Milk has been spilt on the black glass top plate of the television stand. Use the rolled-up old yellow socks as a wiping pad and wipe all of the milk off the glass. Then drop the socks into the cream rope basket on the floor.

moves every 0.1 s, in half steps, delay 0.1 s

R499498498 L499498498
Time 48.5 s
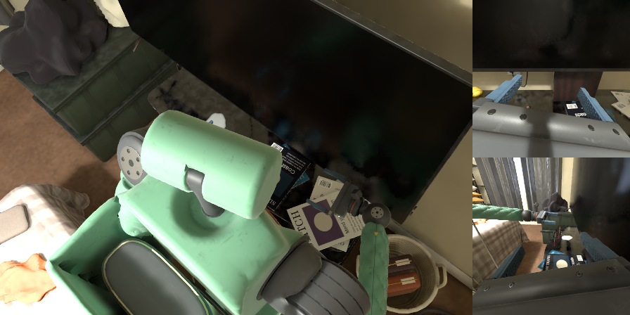C562 R528845390418507556554479582110e547840237 L445862458569507572569522431110e376827301

L497500502500496500500
L490500507497492500500
L484502515494484499500
L475502524494476499500
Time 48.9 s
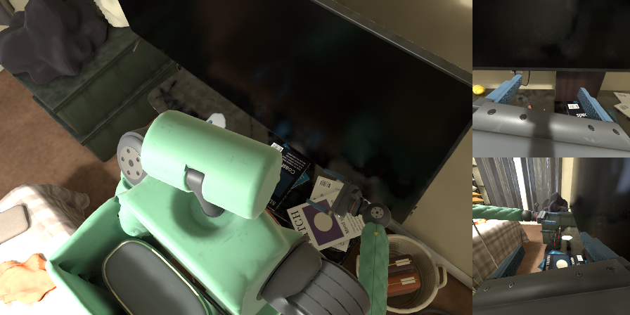C562 R528845390418507556554480582110e547840237 L444863460566508574572521434110e377827301

L471504532493470500500
L466506538490468500500
L462508542490466500500
L458508544490464500500
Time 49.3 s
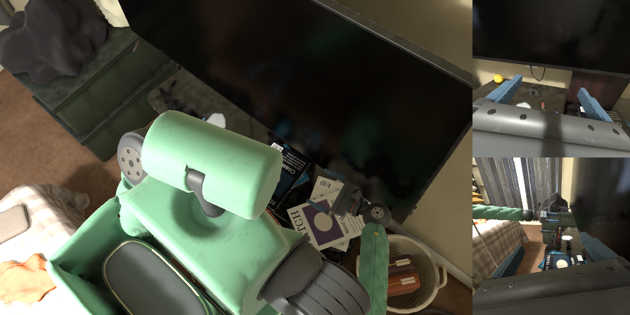C562 R528845390418507556554480582110e547840237 L437865468546514588586517452110e377828303

L458506547487464500500e391478575
L455506550487466500500e376472597
L454510552486466501500e400478599
L452510556486466501500
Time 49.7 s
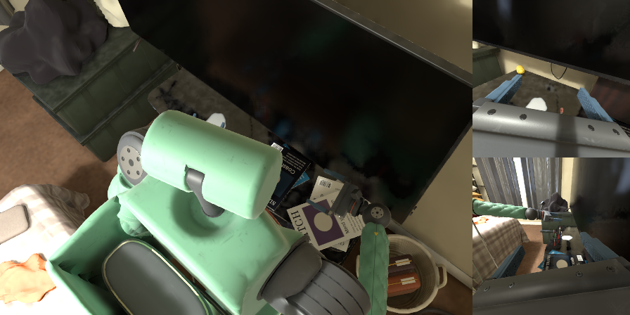C562 R528845390418507556554480582110e547840236 L428867479523522595595514474110e357824320

L453508564484468499500
L451510568482468499500
L447510576482468499500
L443510584482468499500
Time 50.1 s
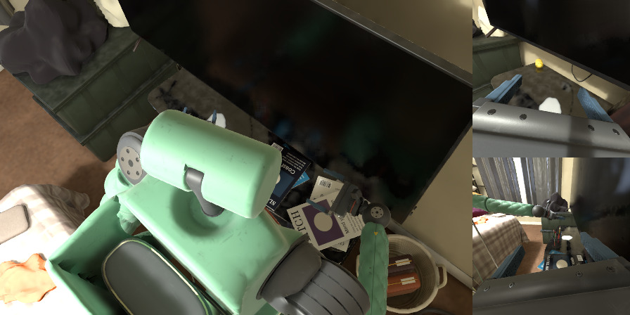C562 R528845390418507556554480582110e547840237 L419869492504532595599511492110e351824334

L445510590483472498500
L448510593486474498500
L451510588488480497500
L457510578490484497500
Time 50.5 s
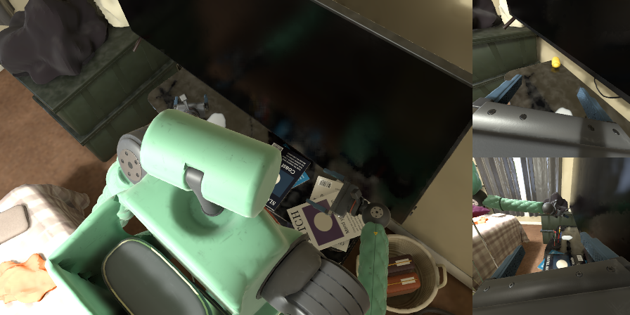C562 R528845390418507556554480582110e547840236 L407873513485544589599510512110e352827357

L464506568493488498500e503500570
L475504549494492499500
L486500528
L494498509500498500500
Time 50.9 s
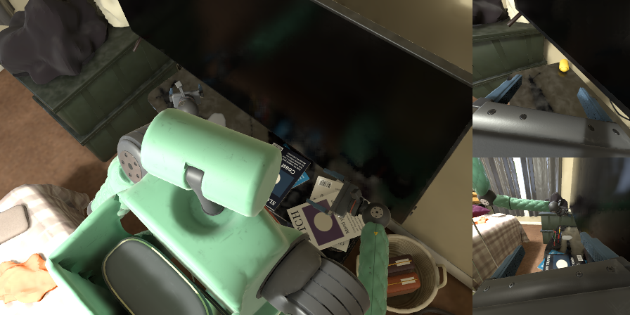C562 R528845390418507556554480582110e547840236 L401874524480547586598509517110e353827367

hold
hold
hold
hold
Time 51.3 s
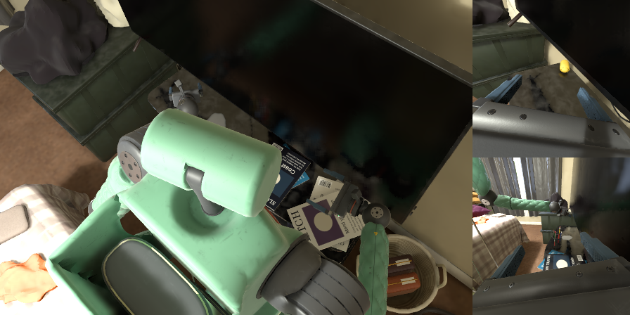C562 R528845390418507556554480582110e547840236 L401874525480547586598509518110e353827368

L500496497
L501494494
hold
hold
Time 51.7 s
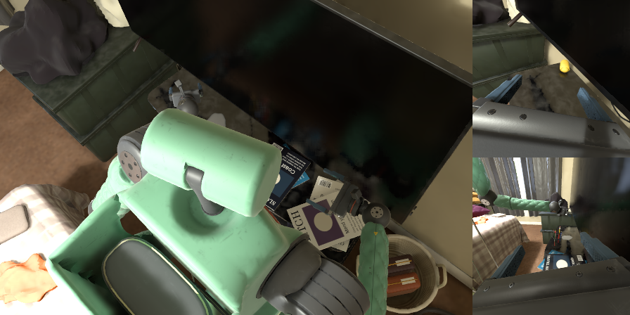C562 R528845390418507556554480582110e547840236 L401874524480547586598509518110e353827368

hold
hold
L500500500
R500496497e502508503 L499504498e501506504
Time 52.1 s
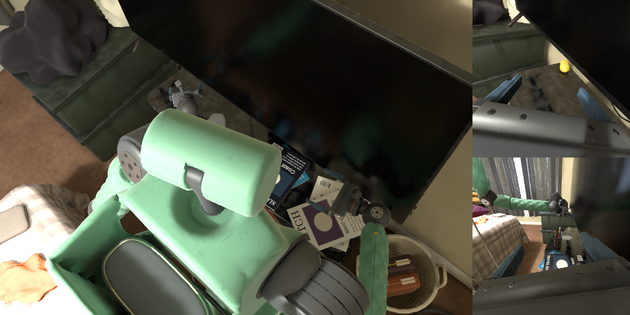C562 R528845390418507556554480582110e547840236 L401874524480547586598509518110e353827368

Re504514502 L500508497e498512504
Re507520502 L500514497e500520503
Re507522502 L500518497e502524503
Re508526504 L499522498e502528503
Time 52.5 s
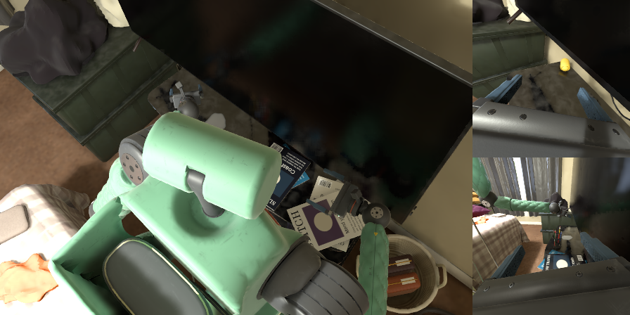C562 R528845390418507556554480582110e548843236 L401878524480547586598509518110e353830368

Re508530504 L499526498e501530504
Re511534504 L500530497e501536504
Re511538504 L500534497e501538504
Re512540506 L502536499e502542503
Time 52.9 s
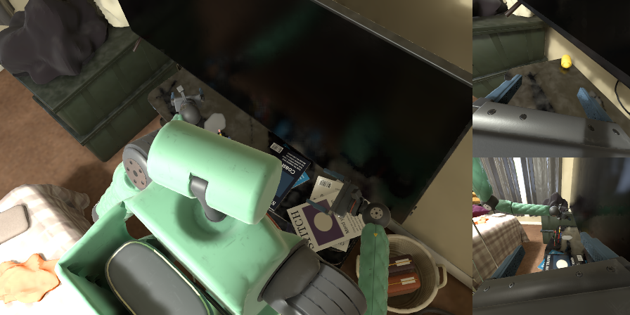C562 R528845390418507556554480582110e550850236 L401885524480547586598509518110e353837368

Re512540506 L500538500e502544503
R500496497e512542506 L499540498e502544503
Re513542507 L500542497e501544502
Re513542507 L500542497e502546503
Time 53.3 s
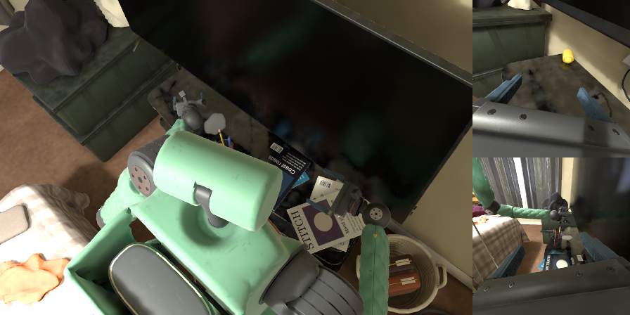C562 R528845390418507556554480582110e552856236 L401893524480547586598509518110e353844368

Re514542509 L500542497e504544502
Re513542510 L499542498e502546503
Re513542510 L500540497e502544503
Re513540510 L502536499e502542503
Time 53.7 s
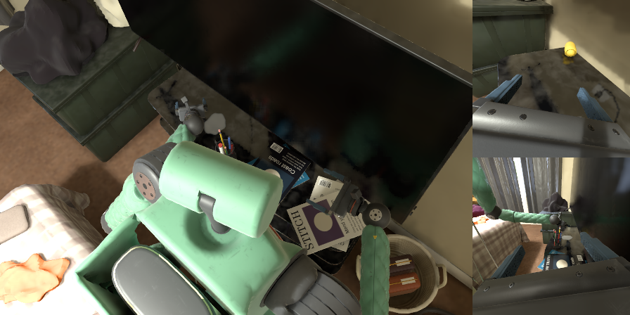C562 R528845390418507556554480582110e554865237 L401903524480547586598509518110e353854368

Re514540512 L500536497e501542504
Re514542512 L499532498e498542504
Re513540513 L499530498e498538504
R500498497e511532512 L500526500e500532503
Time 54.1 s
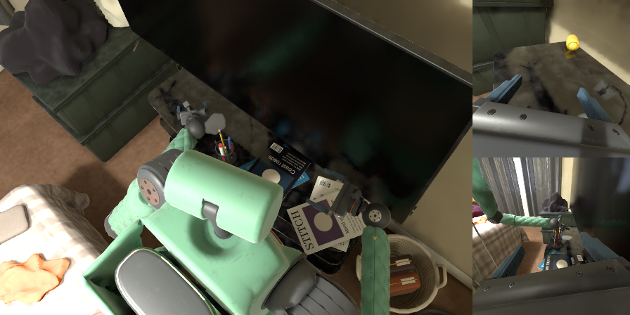C562 R528845390418507556554480582110e558875239 L401912524480547586598509518110e353864368

Re507524510 L502520499e502526503
R499500498e506520508 L500518497e502522503
Re505516506 L499512498e501516502
L499508498e501512502
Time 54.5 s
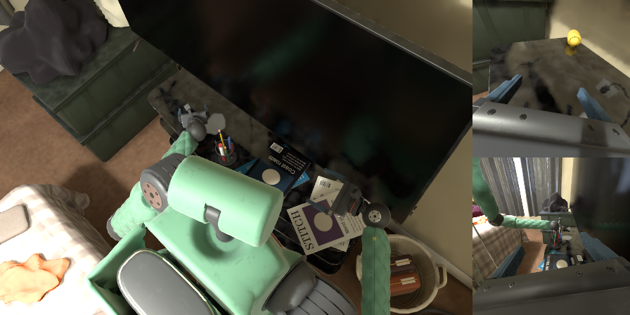C562 R528845390418507556554480582110e559880241 L401916524480547586598509518110e353869368

hold
hold
hold
hold
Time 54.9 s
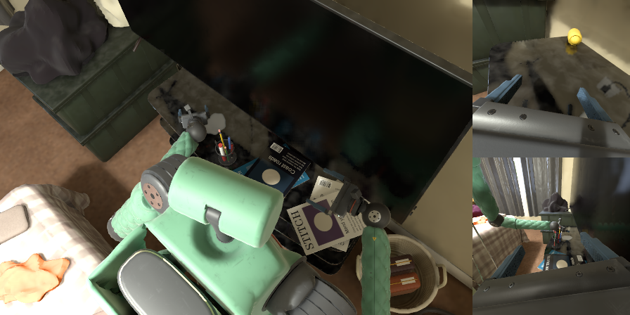C562 R528845390418507556554480582110e560880241 L401917524480547586598509518110e353869368

L503498518500496500497
L505500539502494499495
L508498567502490496500
L510498583502488496497
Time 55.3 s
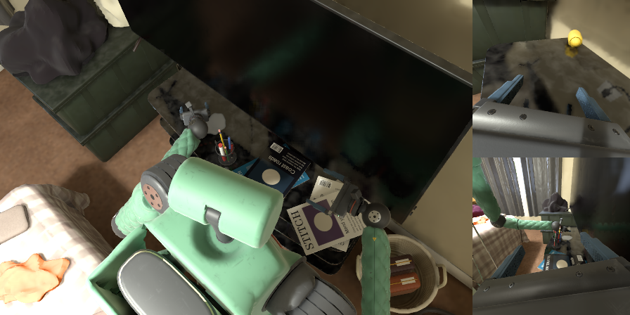C562 R528845390418507556554480582110e560880241 L401917530478547586597509521105e356871371

R500498497 L514496595502488496500e557514588
L515496602501490494500
L515494605502492496500
L517496605502494496495
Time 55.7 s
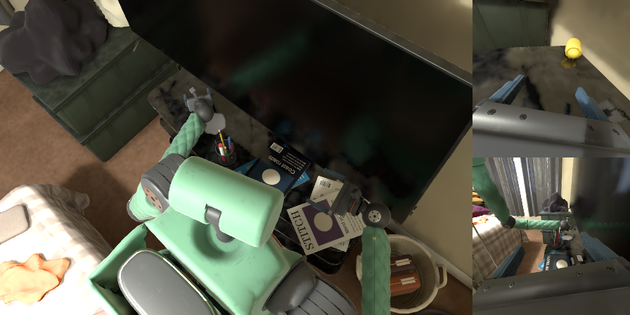C562 R528845390418507556554480582110e560880241 L404917551472547584596505529102e367874388

L518494602503498498500e559492593
L519492604505500496500e553484596
L517494595502504496500e545480589
L517494585499506496495e538476582
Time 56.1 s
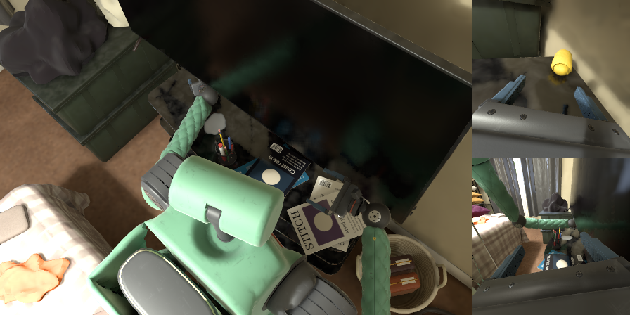C562 R528845390418507556554480582110e560880240 L409917575473546585595502530097e382872411

L514492565498506497500e524474567
L511492544498506497500
L504492522498504497500
L502494506
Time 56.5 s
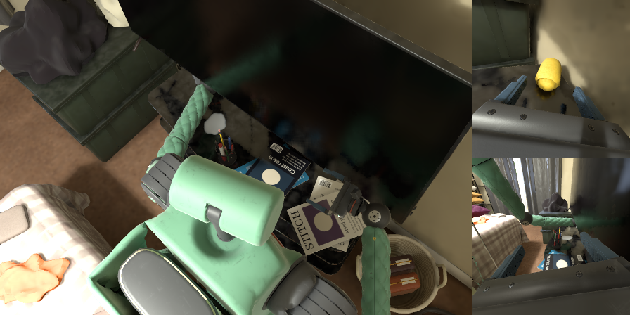C562 R528845390418507556554480582110e559880240 L411917586477548585597500526092e385867421

hold
hold
L496498511500500500497
L489500526500502500494
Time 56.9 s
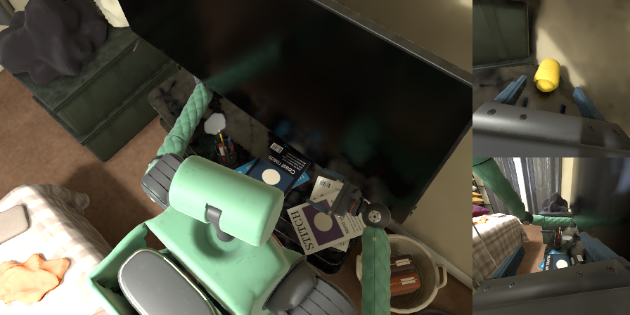C562 R528845390418507556554480582110e559880240 L411917586477548585597500526092e385867421

L484504538
L480510543500502500497
R500498497 L482512546500502500500
L486516544
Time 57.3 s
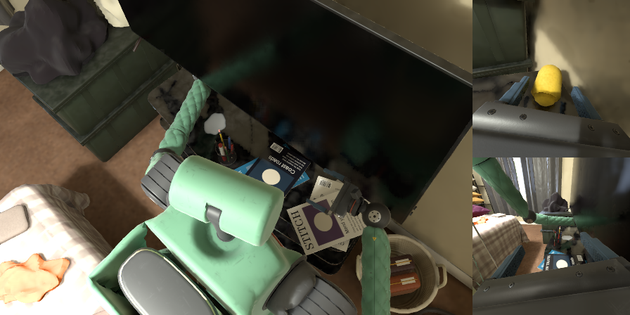C562 R528845390418507556554480582110e559880240 L407919595478548585597500525083e388864428

L491514532
L495510519
L496502508
L498498501500500500497
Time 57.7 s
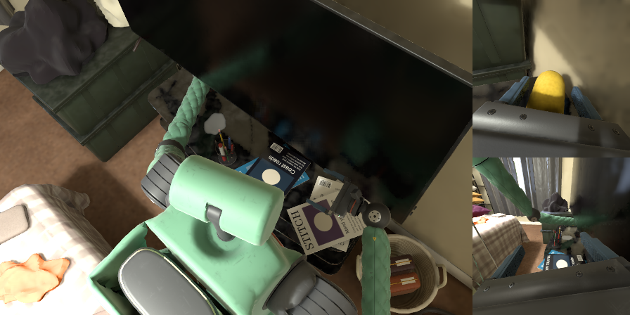C562 R528845390418507556554480582110e559880240 L406923601479548585597500524083e393861435

hold
L500494497500500500460
L500496497500500500460
L499496498500500500474
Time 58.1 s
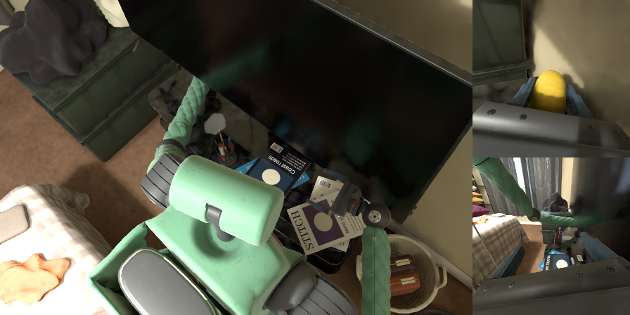C562 R528845390418507556554480582110e559880240 L406923601479548585597500524054e393861436

hold
hold
hold
hold
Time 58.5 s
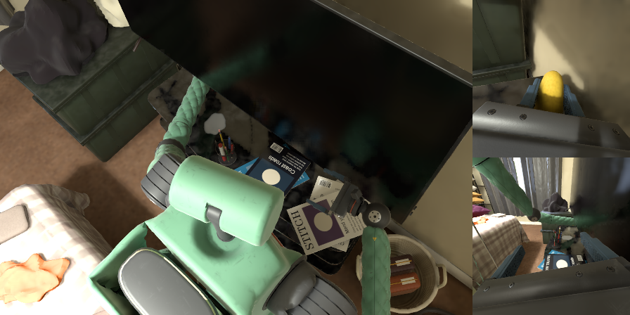C562 R528845390418507556554480582110e559880240 L405923602479548585597500524041e393861436

hold
L502480489504502502500
L503466478508504504492
L507462460510512507500e453514458
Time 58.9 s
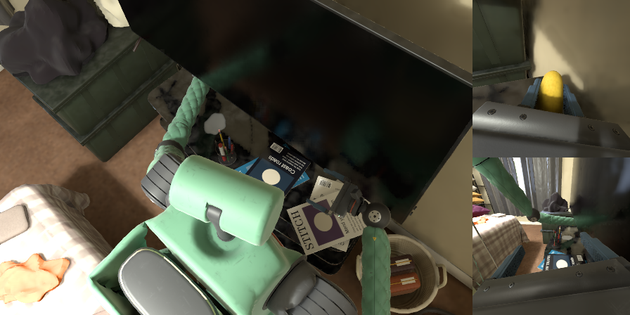C562 R528845390418507556554480582110e560880240 L406920600479546586597501523040e391862433

L512470446513520510500
L515478431513530510500
L519484425513534507500
L519490420512538506504
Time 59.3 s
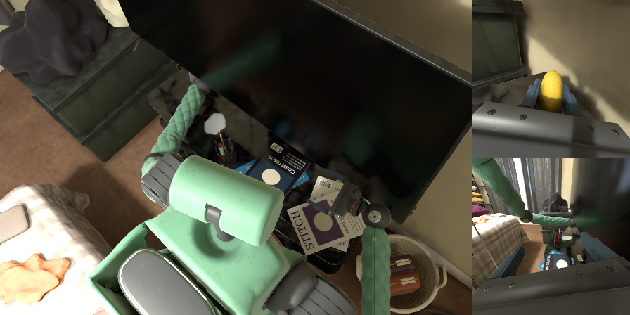C562 R528845390418507556554480582110e560880240 L409916586493537593600506505039e375865419

L523494422509538506500e414480450
L523496422505540504500e400458468
L525496423504540502500e401444482
L526498422500540500500e406436492
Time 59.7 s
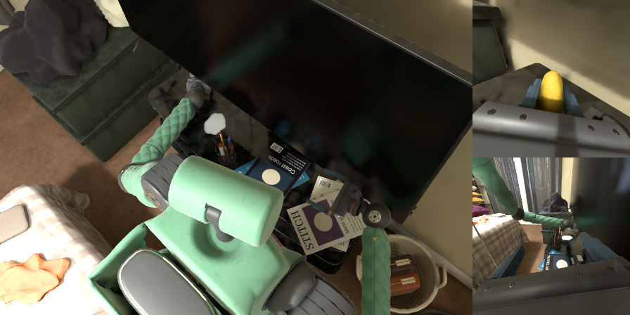C562 R528845390418507556554480582110e560880240 L413916570518533593597509478040e355858410

L529496425497540500500e417434500
L528498428493540500500e428434507
L527500429490540500500e438436512
L526500435487538500500
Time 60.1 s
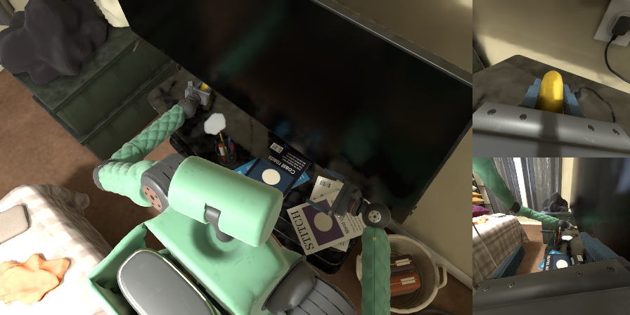C562 R528845390418507556554480582110e560880240 L418916557539536585589508455040e342848409

L525502438487538500500
L523504445487538503500e472456519
L522510446487538503500e481462522
L517514457487534503500e493472523
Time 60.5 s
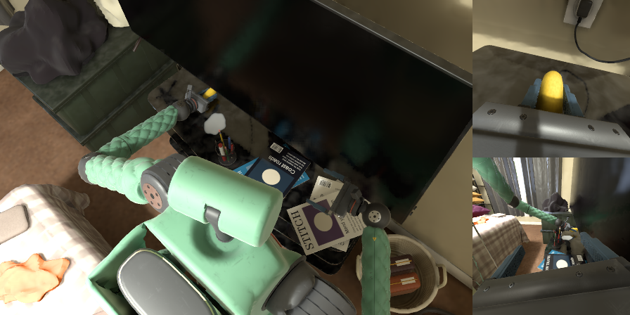C562 R528845390418507556554480582110e560880240 L424918543562544565571503430040e331834413

L513518467490528503500e503490520
L510518477494522502500e511504514
L505516486497516502500e513512507
L501506494e512512503
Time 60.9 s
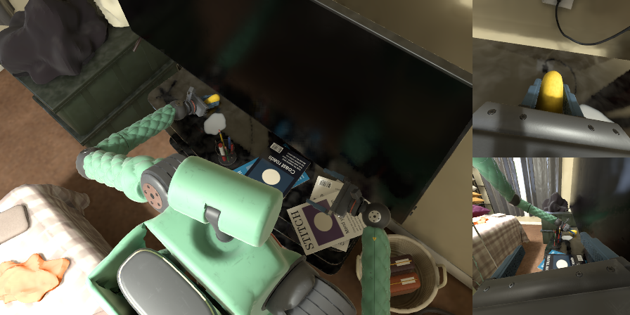C562 R528845390418507556554480582110e560880240 L426922538571548552559500419040e332833415

L500500497500502500500e508508504
hold
hold
hold
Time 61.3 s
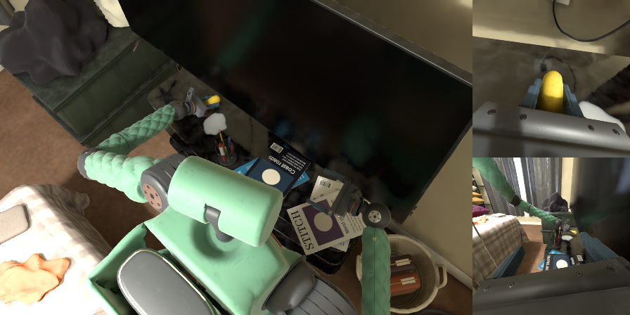C562 R528845390418507556554480582110e560880240 L426923538571548551558500419040e332834415

hold
L500494500
hold
L500494500
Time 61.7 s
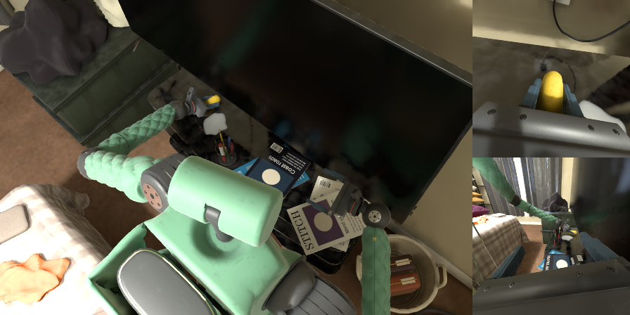C562 R528845390418507556554480582110e560880240 L426923538571548551558500419040e332834415

hold
hold
hold
L507498492500506500500
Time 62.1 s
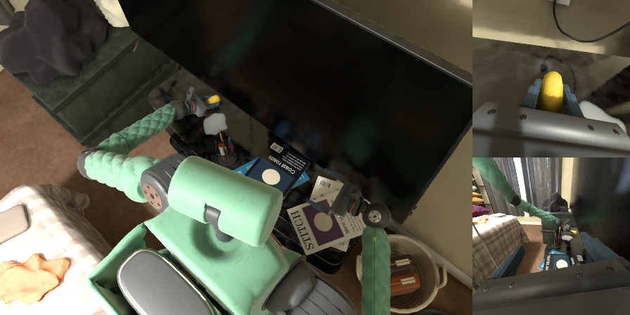C562 R528845390418507556554480582110e560880240 L426923538571548551558500419037e332834415

L517498482500518500500
L529498468500528500500
L538500458500534500500
L547500449500536500500
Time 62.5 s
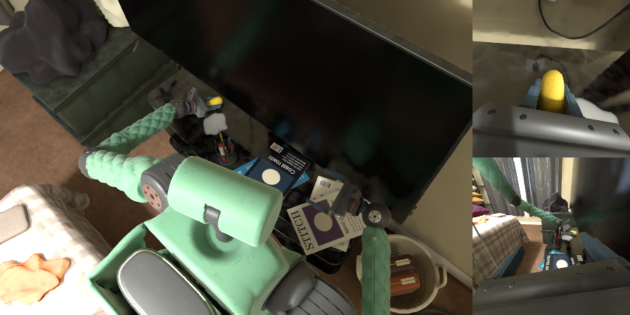C562 R528845390418507556554480582110e560880240 L430923534578548541546500411038e333834416

L550500447500534500500
L550500447500528500500
L550500447498522501500
L548500448497514500500
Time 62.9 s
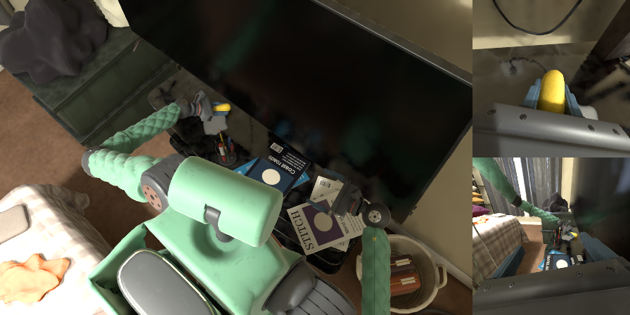C562 R528845390418507556554480582110e560880240 L440923524585548523526501403038e335835418

L550500450499508498500
L546500448500504500500
L535500443
L523500437
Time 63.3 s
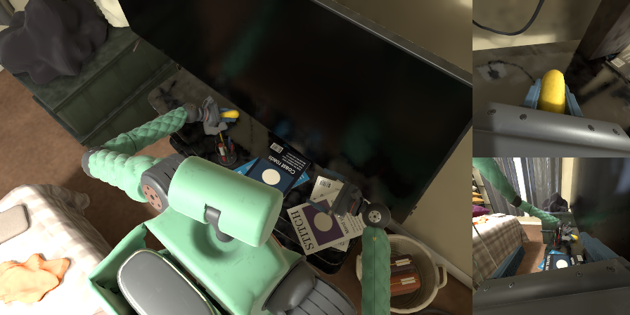C562 R528845390418507556554480582110e560880240 L450923513586548518521500402037e334835416

L512500433
L500500444
L489500463
L480500490
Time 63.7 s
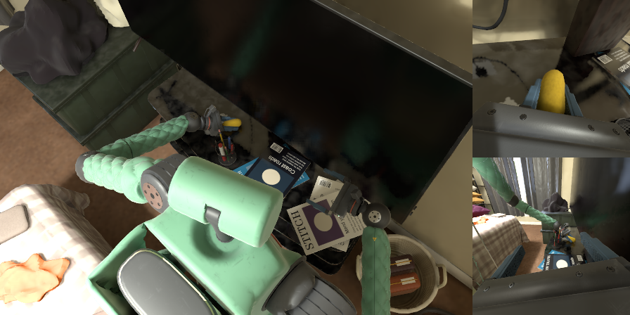C562 R528845390418507556554480582110e560880240 L451923503586548518521500402037e331834412

L467500515
L457500536
L452500542
L450498546
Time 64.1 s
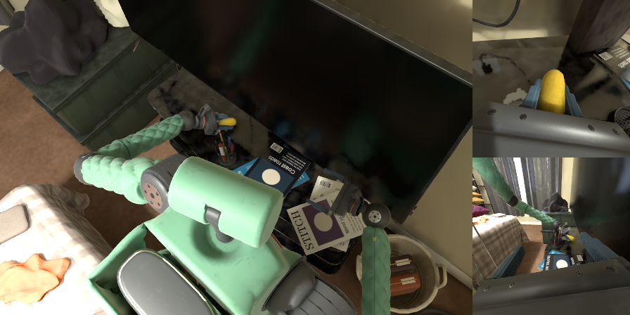C562 R528845390418507556554480582110e560880241 L444923507586548518520500402037e330834410

L450498546
L451498545
L450498543500498500500
L452498542
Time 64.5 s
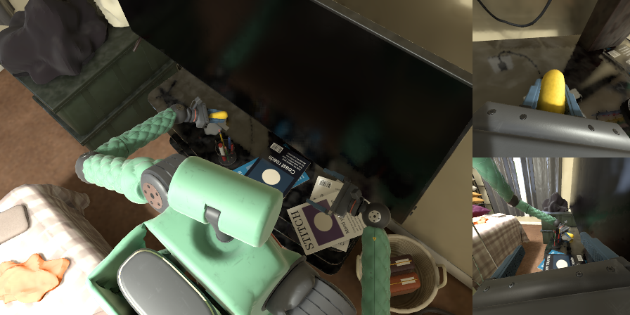C562 R528845390418507556554480582110e560880241 L433923517586548518521500402037e331834412

L451498545
L452498542
L454498532
L456498511
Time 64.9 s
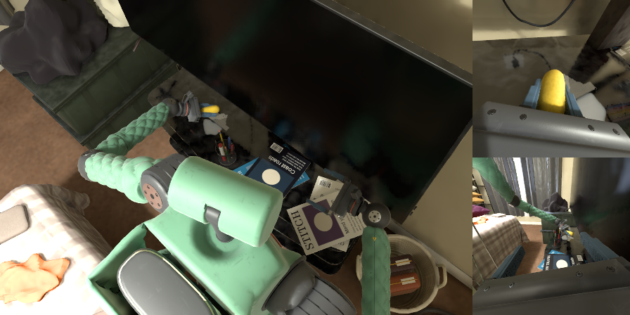C562 R528845390418507556554480582110e560880241 L425923525586548518521499402037e333835414

L459500486
L467498470
L481498462
L504498459
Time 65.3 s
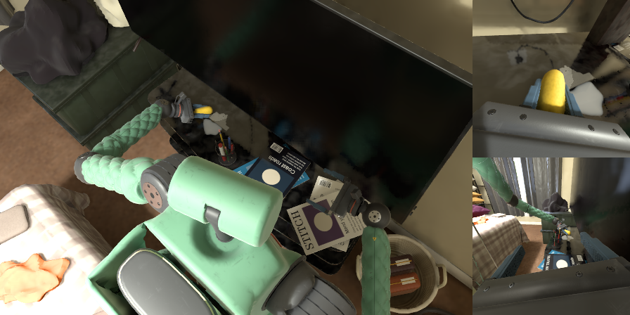C562 R528845390418507556554480582110e560880240 L417923522586548519521500402037e330834411

L527498457
L542498453
L548500454
L549500452
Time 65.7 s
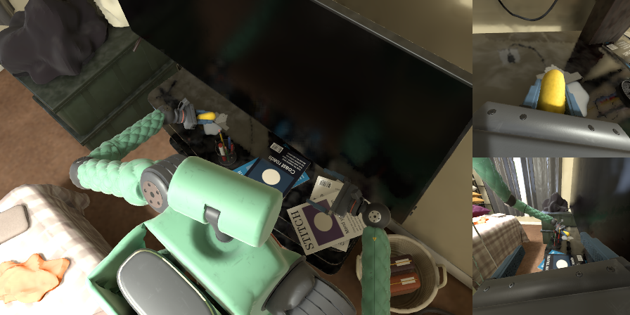C562 R528845390418507556554480582110e560880240 L423923514586548519521500402037e327833406

L549500452
L549500452
L549500452
L549500452500502500500
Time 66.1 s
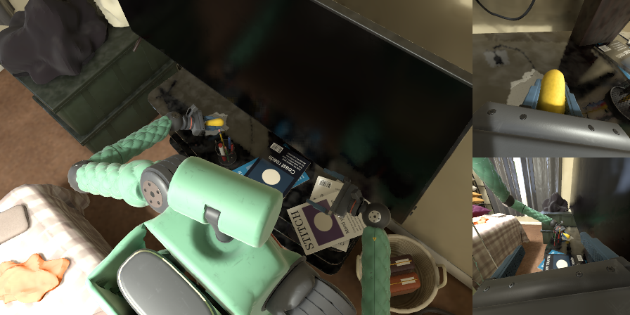C562 R528845390418507556554480582110e560880241 L433923504586548519521500402037e326834403

L545500453
L533500457
L512500463
L486500468
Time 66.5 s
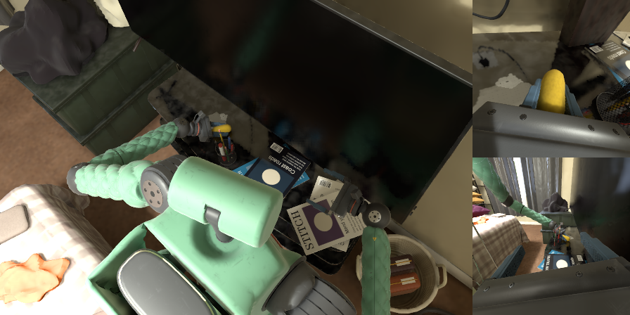C562 R528845390418507556554480582110e560880241 L440923495586548518520500402037e325834400

L462500474
L452500486
L450500508
L451498525
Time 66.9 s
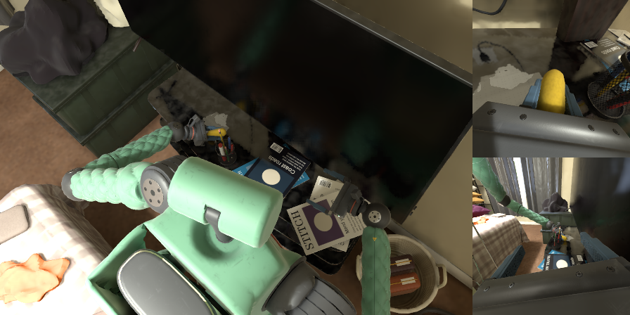C562 R528845390418507556554480582110e560880241 L433923492586548518520500402037e322833395

L451498538500498500500
L452500542
L451500545
L448500544
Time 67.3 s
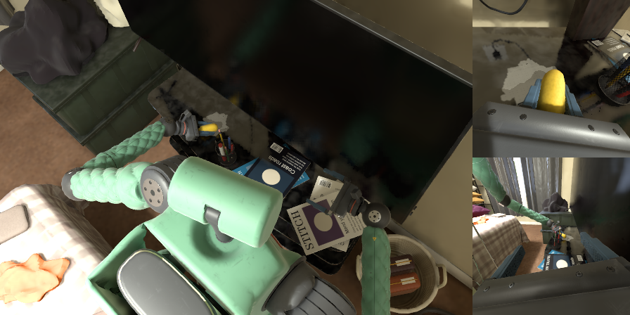C562 R528845390418507556554480582110e560880241 L423923500586548518521500402037e322833395

L450498546
L453498544
L461498535
L473498523
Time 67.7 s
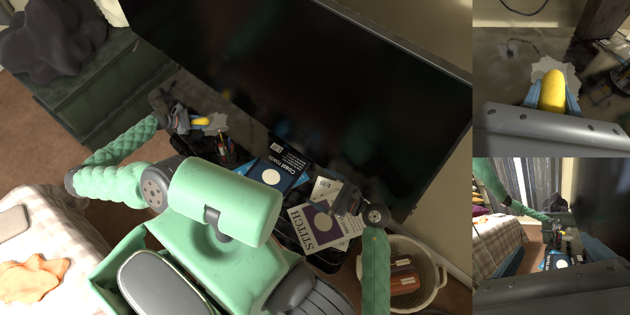C562 R528845390418507556554480582110e560880241 L413923509586548518521500402037e324834398

L486498511
L495498504
hold
hold
